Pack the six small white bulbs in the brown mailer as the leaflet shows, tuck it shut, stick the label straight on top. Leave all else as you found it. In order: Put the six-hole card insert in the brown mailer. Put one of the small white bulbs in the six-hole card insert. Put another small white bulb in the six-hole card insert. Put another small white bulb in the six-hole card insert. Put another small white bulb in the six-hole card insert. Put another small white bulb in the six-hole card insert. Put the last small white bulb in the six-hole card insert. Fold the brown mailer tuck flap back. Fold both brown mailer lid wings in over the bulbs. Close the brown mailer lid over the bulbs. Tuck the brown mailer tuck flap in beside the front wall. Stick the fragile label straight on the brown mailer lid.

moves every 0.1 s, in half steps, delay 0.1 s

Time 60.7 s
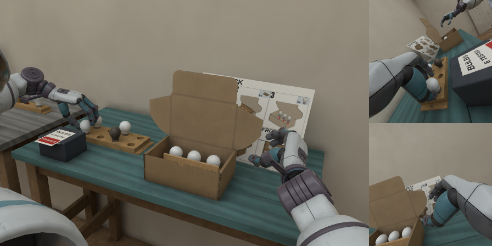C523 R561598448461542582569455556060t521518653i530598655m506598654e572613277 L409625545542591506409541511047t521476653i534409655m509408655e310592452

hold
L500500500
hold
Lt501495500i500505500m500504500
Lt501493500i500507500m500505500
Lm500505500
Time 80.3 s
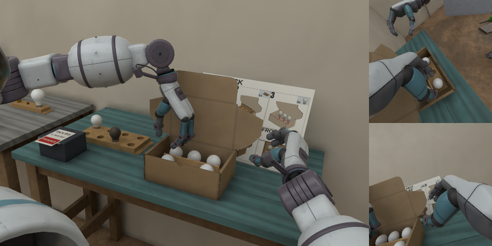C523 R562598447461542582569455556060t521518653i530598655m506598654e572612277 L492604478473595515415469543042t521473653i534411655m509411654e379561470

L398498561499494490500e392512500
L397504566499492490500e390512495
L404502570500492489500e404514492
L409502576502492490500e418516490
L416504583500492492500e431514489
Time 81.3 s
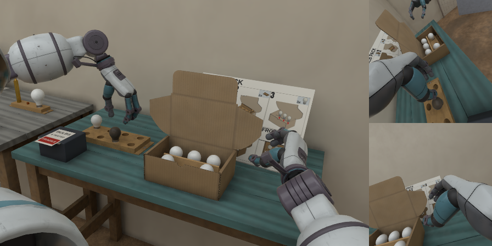C523 R561598448461542582569455556060t521518653i530598655m506598654e572613277 L447604518490599513406486532042t521473653i534411655m509411654e339568466

L430504595502492490500e482508495
L431504596502492490500e489506497
L431504596502492490500e496506498
L430502595503492492500e504504502
L431508593502492493500e514504503
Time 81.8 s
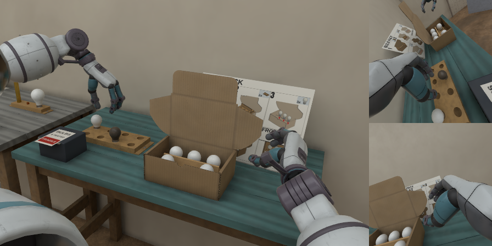C523 R561598448461542582569455556060t521518653i530598655m506598654e572613277 L430605543498599513403495525042t521473653i534411655m509411654e335570465

L434516590502494493500e524506505
L449532571502494493500e520512506
L471544542e507514502
L490542515
L500522503
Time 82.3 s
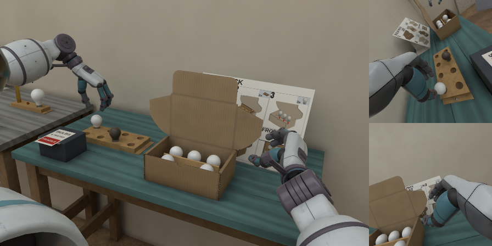C523 R561598448461542582569455556060t521518653i530598655m506598654e572613277 L417612560503599513402501521042t521473653i534411655m509411654e339572467

hold
hold
hold
L500516500t500502500i500498500m500497500
L499532499
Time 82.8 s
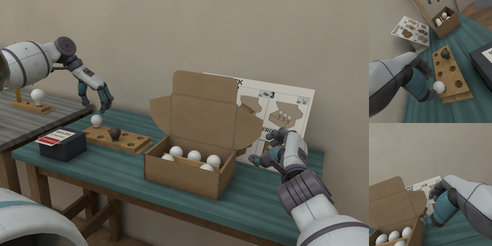C523 R561598448461542582569455556060t521518653i530598655m506598654e572613277 L417613560503599514402500521043t521473653i534411655m509411654e339573466

L499544499t500502500m500498500
L500540500
L500538500
L500530500
L500518500
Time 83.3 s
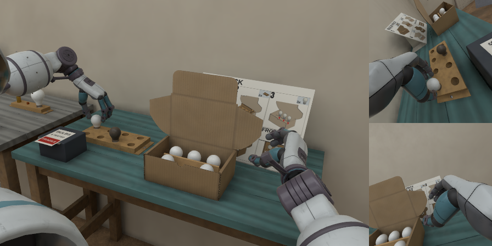C523 R561598448461542582569455556060t521518653i530598655m506598654e572613277 L417623560503599514402500521047t521475653i534409655m509408654e338578466

hold
hold
hold
Lt500496500i500505500m500503500
Lt500494500i500507500m500505500
Lm500505500
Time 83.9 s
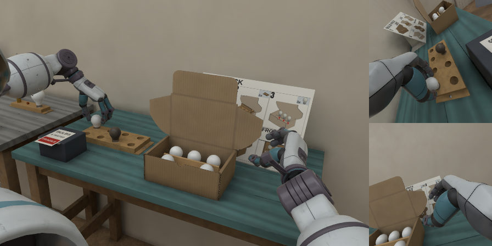C523 R561598448461542582569455556060t521518653i530598655m506598654e572613277 L417625560503599514402500521043t521473653i534411655m509410654e338579466

Lt501500500i500502499m500505500
Lt501501500m500505500
Lm500505500
Lt500496499m500500499
Lt500491498i499503500m500500499
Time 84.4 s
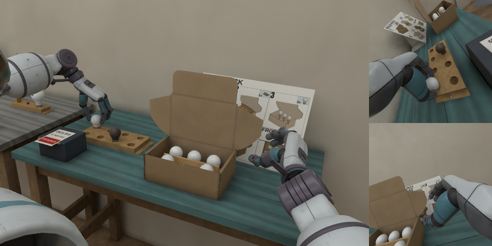C523 R561598448461542582569455556060t521518653i530598655m506598654e572613277 L417625560503599514402500521039t522474654i534414654m509417655e338579466

Lt500489498i499504500m500502499
Lt500491499i499505499
Lm500504499
Lt501492499
hold
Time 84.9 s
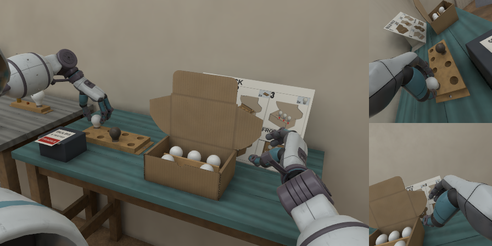C523 R561598448461542582569455556060t521518653i530598655m506598654e572613277 L417625560503599514402500521037t521472653i534414654m509415654e338579466

Lt501491498
Li500505499
L500494500t501490498m500504499
L500482500
L500464500i499506499
L500450500e501472501
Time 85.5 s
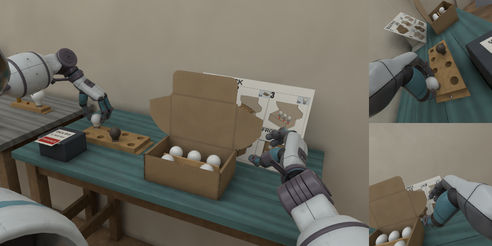C523 R561598448461542582569455556060t521518653i530598655m506598654e572613277 L417623560503599514402500521036t521471653i534414654m509415654e338578466

L500430497t501490498e503464503
L502404496e507458502
L512400478500502500500t501489498m500505499e497462497
L525420445e473474492
L536450419500504500500e455490488
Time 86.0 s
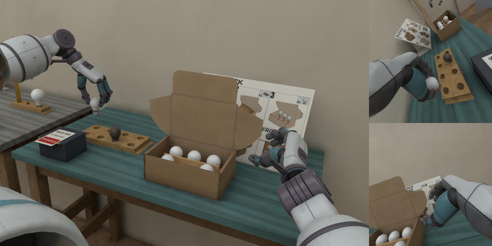C523 R561598448461542582569455556060t521518653i530598655m506598654e572612277 L417604558503599514402500521036t521471653i534414655m509415654e338570466

L543472403500506500500e448498483
L548486396e451502483
L551492394497506500500e461504485
L549490395499506499500e469504488
L551490394499506499500e472502488
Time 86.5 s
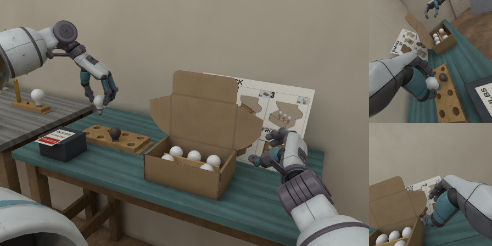C523 R561598448461542582569455556060t521518653i530598655m506598654e572612277 L429596534503599514403499525036t521471653i534414655m509416655e326569462

L549490392499506499500e478498491
L549492392497506500500e486498494
L555490398499506499500e494498497
L563494401497506497500e510498504
L573498408496506498500e528498512
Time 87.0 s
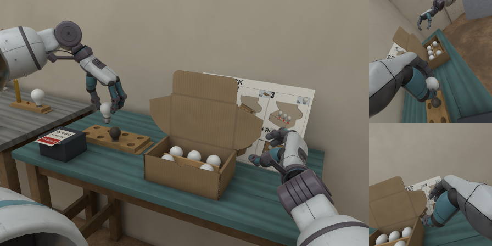C523 R561598448461542582569455556060t521518653i530598655m506598654e572612277 L442593507504599515404499529036t521471653i534414655m509416655e322568460

L585502419497506500500e545498518
L596504433500506500500e560498523
L603508443499506499500e574500526
L606510452499506499500e581498525
L610510456499506499500e591498523
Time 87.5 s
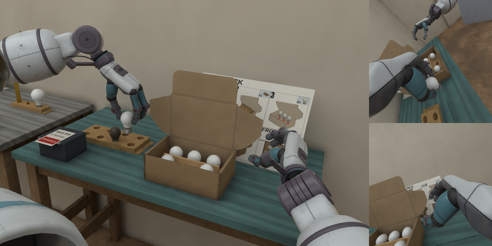C523 R561598448461542582569455556060t521518653i530598655m506598654e572613277 L464594487504599513406500534036t521471653i534414655m509415655e334567465

L610510459500506500500e597498521
L610512459501506499500e596498516
L608510457501506499500e597498512
L607510459e596498508
L597510463501504499500e586498503
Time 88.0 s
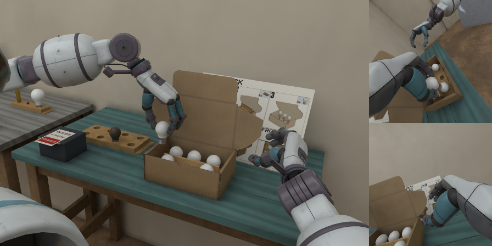C523 R561598448461542582569455556060t521518653i530598655m506598654e572613277 L492597476505599513408499539036t521471653i534414655m509416655e359566470

L576506472e566498500
L547504483500502497500e541500500
L519502493
hold
hold
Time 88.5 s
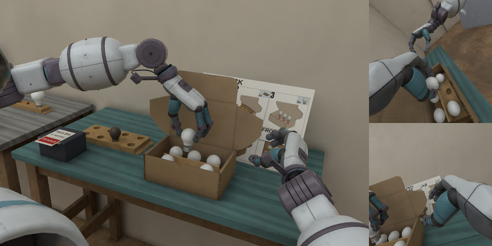C523 R561598448461542582569455556060t521518653i530598655m506598654e572613277 L509598470505599512409500541036t521471653i534414655m509415655e375566470

hold
L500526500
L500554500
L499578501
L499582501e492536500
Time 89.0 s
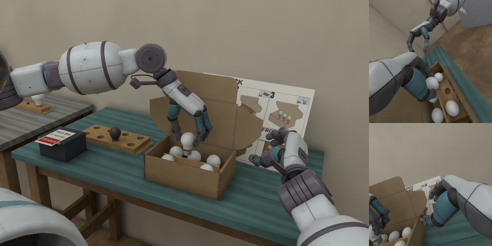C523 R561598447461542582569455556060t521518653i530598655m506598654e572612277 L509603470506599513409500541036t521471653i534414655m509415655e374569471

L500572500
L500554500
L501538499
L500532500
L500526500
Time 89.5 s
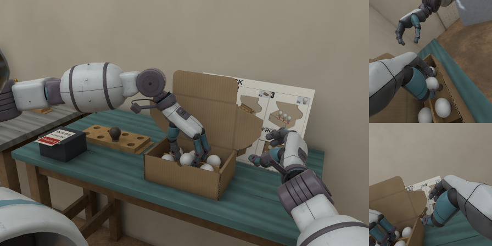C523 R561598448461542582569455556060t521518653i530598655m506598654e572612277 L509620470506599512409500541036t521471653i534414655m509416655e372577470

L500524500
L500514500t502489498i499507498m499505498
L500506500
hold
hold
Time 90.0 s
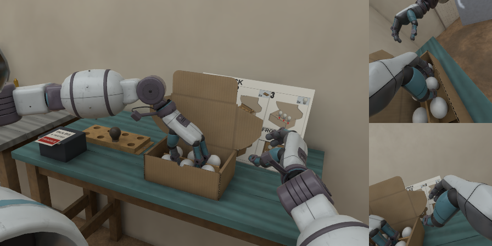C523 R561598448461542582569455556060t521518653i530598655m506598654e572612277 L509624470506599513409500541036t522472653i534415654m509416654e372579470

Lt501494499i500503499m500502499
Lt499500500i500500501m501500500
Lt500501500i500499500m500499500
Lm500499500
L500488500t500501500i500499500m500499500
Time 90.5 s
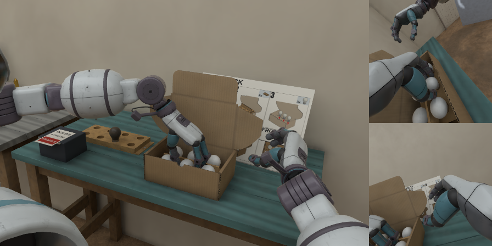C523 R561598448461542582569455556060t521518653i530598655m506598654e572612277 L509624470506599513409500541039t521473653i534413655m509415654e372579470

L499468499i500499500m500499500e501480501
L499442496e503464503
L497424494e506458503
L497410494500496500500t500499500m500498500e501456501
L497402497496488498500e497454500
